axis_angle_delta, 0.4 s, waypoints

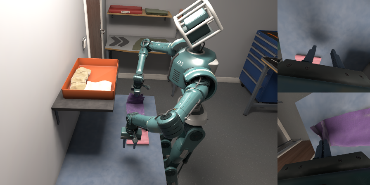R 338 -261 105, 1 -35 -94, 0 94 -35, 3. L 382 275 118, 7 1 -100, 100 -1 7, 49. Base. Camera 389 1068 1028, -4 -83 -56, -100 1 6

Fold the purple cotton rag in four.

right position: 0.1 2.8 0.7; rotation: -1.00 0.06 -0.01 5.7; gripper: 0.0
left position: 0.0 0.0 0.0
